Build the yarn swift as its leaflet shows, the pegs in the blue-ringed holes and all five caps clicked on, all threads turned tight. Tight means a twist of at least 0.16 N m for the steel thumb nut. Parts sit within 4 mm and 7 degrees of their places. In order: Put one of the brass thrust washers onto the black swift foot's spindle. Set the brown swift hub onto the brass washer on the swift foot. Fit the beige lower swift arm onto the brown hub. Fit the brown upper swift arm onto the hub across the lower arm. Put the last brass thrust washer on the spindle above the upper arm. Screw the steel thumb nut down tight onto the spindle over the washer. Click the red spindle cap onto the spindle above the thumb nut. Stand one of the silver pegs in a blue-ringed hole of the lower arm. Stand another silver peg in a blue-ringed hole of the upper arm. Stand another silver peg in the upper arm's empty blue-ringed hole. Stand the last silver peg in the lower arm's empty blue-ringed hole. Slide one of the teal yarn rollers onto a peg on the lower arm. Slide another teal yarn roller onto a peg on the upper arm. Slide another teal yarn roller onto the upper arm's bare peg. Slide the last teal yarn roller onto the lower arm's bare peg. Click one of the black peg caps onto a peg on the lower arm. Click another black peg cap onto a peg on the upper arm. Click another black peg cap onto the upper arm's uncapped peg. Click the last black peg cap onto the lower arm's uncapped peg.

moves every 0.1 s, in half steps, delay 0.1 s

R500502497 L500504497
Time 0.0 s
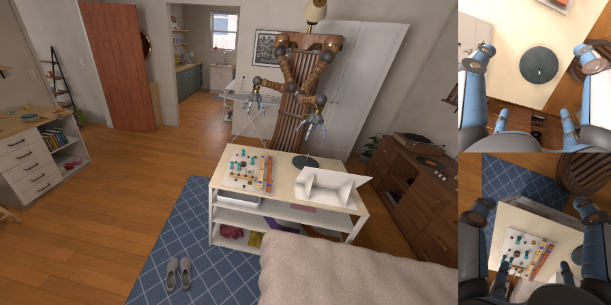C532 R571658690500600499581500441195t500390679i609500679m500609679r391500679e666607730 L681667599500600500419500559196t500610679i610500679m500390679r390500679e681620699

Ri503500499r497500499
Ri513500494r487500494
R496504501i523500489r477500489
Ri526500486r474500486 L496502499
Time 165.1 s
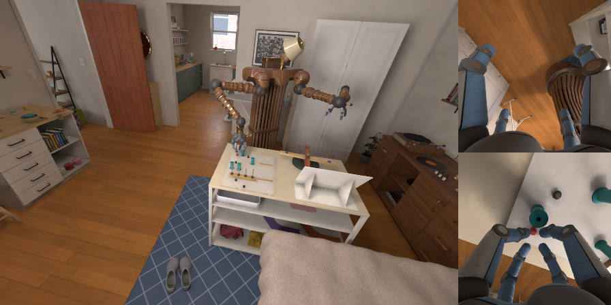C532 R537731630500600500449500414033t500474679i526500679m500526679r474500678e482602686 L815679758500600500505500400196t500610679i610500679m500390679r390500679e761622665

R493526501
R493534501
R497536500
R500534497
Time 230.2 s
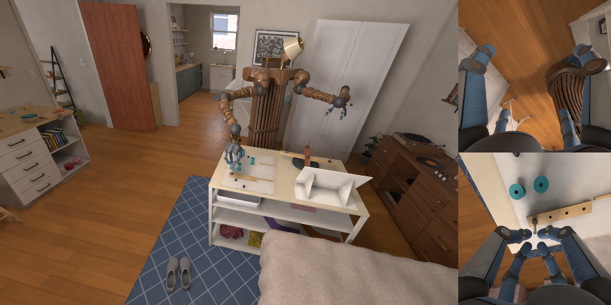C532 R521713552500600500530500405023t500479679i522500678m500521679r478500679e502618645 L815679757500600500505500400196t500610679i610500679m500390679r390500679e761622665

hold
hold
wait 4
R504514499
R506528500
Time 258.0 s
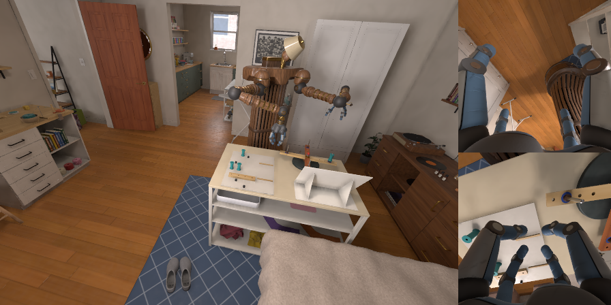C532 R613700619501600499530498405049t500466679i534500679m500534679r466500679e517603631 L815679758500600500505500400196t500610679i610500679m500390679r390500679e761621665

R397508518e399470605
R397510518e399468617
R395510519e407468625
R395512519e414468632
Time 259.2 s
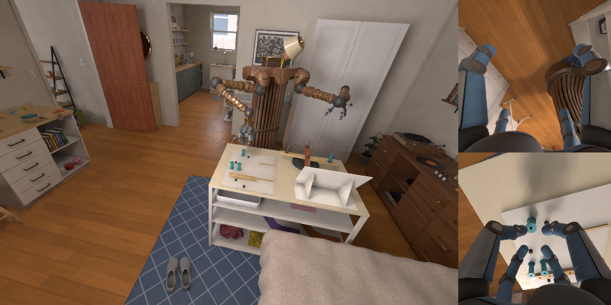C532 R551713632500600500531500405049t500466679i534500679m500534679r466500679e483596684 L815679758500600500505500400196t500610679i610500679m500390679r390500679e761621665

R487546499e487502547
R497536497
R500526497
R500518497
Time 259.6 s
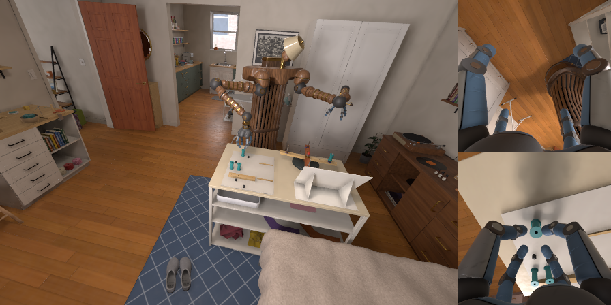C532 R549721632500600500531500405049t500466679i534500679m500534679r466500679e482601684 L815679757500600500505500400196t500610679i610500679m500390679r390500679e761621665

R500512497
R501508499
hold
hold
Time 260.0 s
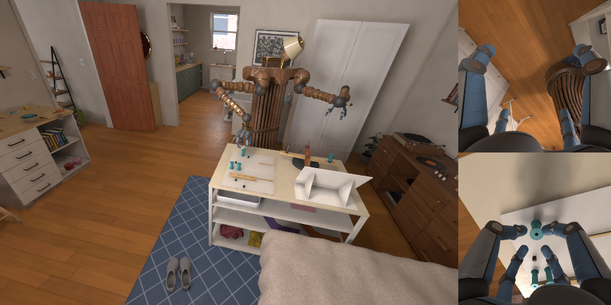C532 R549723632500600500530500405049t500466679i534500679m500534679r466500679e482602684 L815679757500600500505500400196t500610679i610500679m500390679r390500679e761621665

hold
R503512494
R506524492
R506534492
R504536493
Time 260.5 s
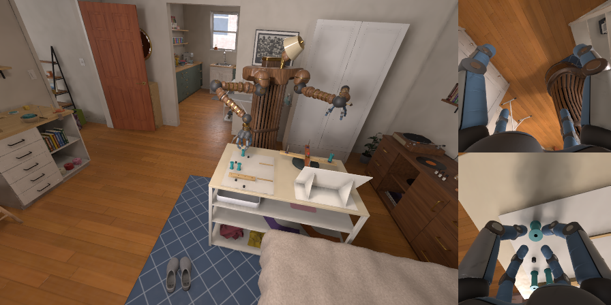C532 R550726631500600500530500405049t500466679i534500679m500534679r466500679e483606682 L815679758500600500505500400196t500610679i610500679m500390679r390500679e761621665

R503534497
R500528497
R501520499
R501516499
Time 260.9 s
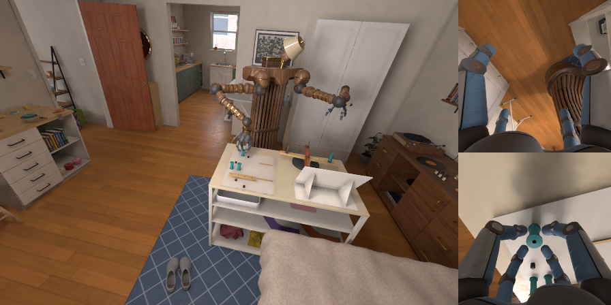C532 R550732631500600500530500405049t500466679i534500679m500534679r466500679e483611681 L815679757500600500505500400196t500610679i610500679m500390679r390500679e761621665

R500514497
R500510497
R500506497
hold
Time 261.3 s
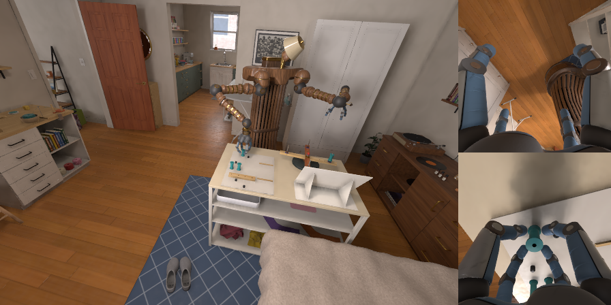C532 R550734631500600500530500405049t500466679i534500679m500534679r466500679e483612681 L815679757500600500505500400196t500610679i610500679m500390679r390500679e761621665

hold
Rt500502500i497500500m500497500r503500500
Rt500505500i494500500m500495500r505500500
Rm500495500r505500500
Rt500505500i494500500m500495500r506500500
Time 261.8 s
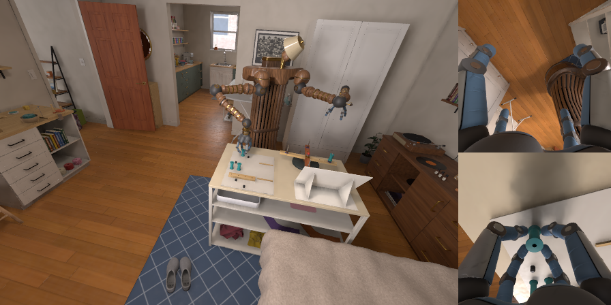C532 R550734631500600500530500405041t500470679i530500679m500531679r470500679e483613681 L815679757500600500505500400196t500610679i610500679m500390679r390500679e761621665

Rt500504500i494500500m500495500r506500500
Rt500504500i494500500m500495500r506500500
Rt500505501i494500500m500495500r506500500
Rt500505500i494500499m500494499r506500499
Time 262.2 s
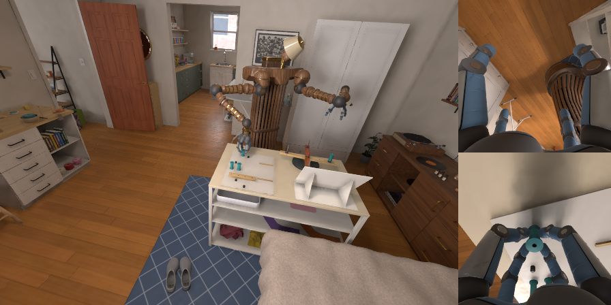C532 R550734631500600500530500405030t500475679i523500680m500525679r476500679e483613681 L815679757500600500505500400196t500610679i610500679m500390679r390500679e761621665

Rt500505500i494500500m500494500r506500500
Rt500506500i494500500m500495500r506500500
Rt500505500i499500499m500495500r500500499
Rt500503498i493500496m500495497r507500496
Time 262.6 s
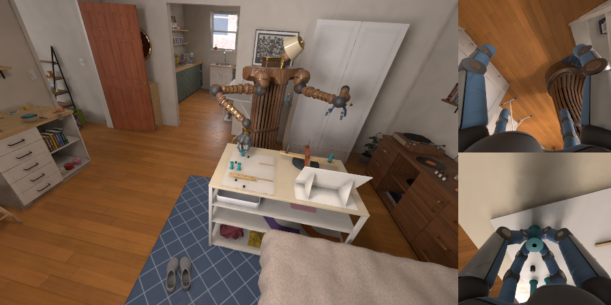C532 R550734631500600500530500405021t500480680i520500681m500521680r479500680e483612681 L815679757500600500505500400196t500610679i610500679m500390679r390500679e761621665

Rt500507495i486500492m500488493r514500492
Rt500511492i481500489m500482489r520500489
Ri481500489
hold
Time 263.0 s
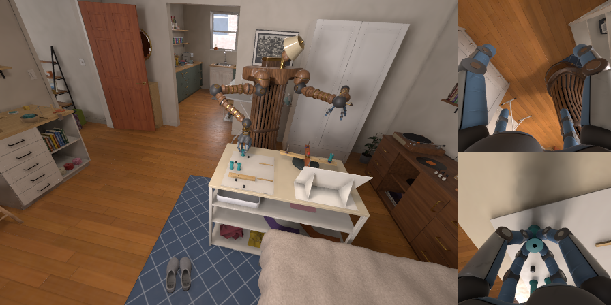C532 R550734631500600500530500405019t500481678i518500679m500519678r481500679e483613681 L815679757500600500505500400196t500610679i610500679m500390679r390500679e761621665

hold
R504486499e490462538
R511468497
R533458496
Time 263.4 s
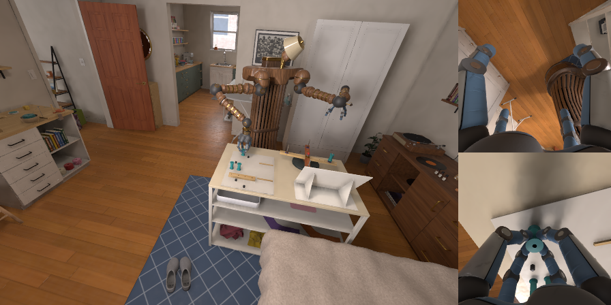C532 R551730631500600500530500405019t500481678i518500679m500519678r481500679e483609680 L815679757500600500505500400196t500610679i610500679m500390679r390500679e761621665

R555456496
R578456493
R593460492
R600464494e517482461
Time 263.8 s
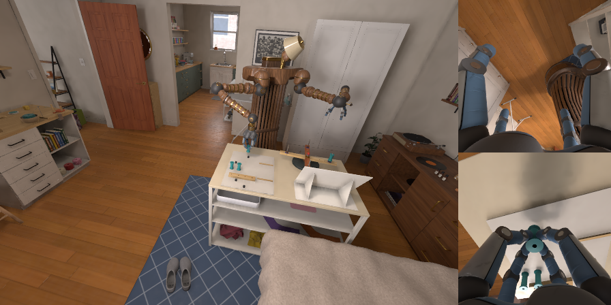C532 R567720630500600500530500405019t500481678i518500679m500519678r481500679e487607669 L815679758500600500505500400196t500610679i610500679m500390679r390500679e761621665

R600468494e524486453
R602470495e527488451
R603472496e533494448
R603472499e540494444
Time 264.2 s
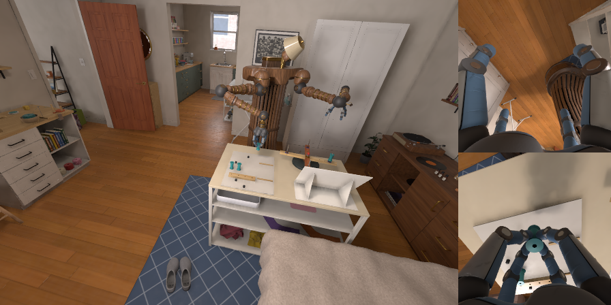C532 R589713630499600500530500405019t500481678i518500679m500519678r481500679e498608651 L815679757500600500505500400196t500610679i610500679m500390679r390500679e761621665

R603476499e544496442
R605476501e553494439
R603476502e561494440
R603476505e568494441
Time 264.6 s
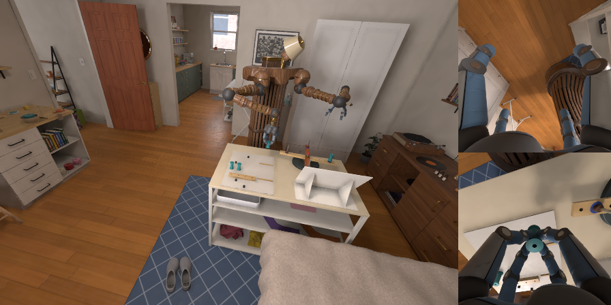C532 R612707631499600500530500405019t500481678i518500679m500519678r481500679e515610632 L815679757500600500505500400196t500610679i610500679m500390679r390500679e761621665

R603476508e571494444
R605476509e578488445
R603476511e587486448
R605476512e585484452
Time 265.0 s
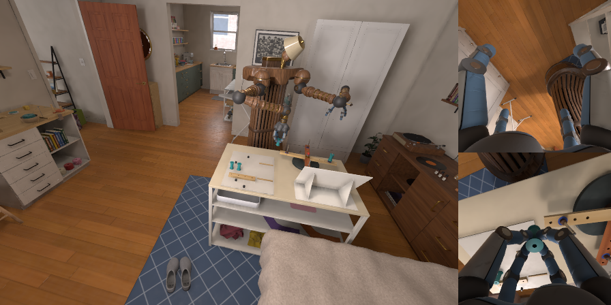C532 R634701633499600500530500405019t500481678i518500679m500519678r481500679e536610618 L815679757500600500505500400196t500610679i610500679m500390679r390500679e761621665

R603476513e594484458
R602476515e596484464
R602472515e599480469
R602472518e601478474
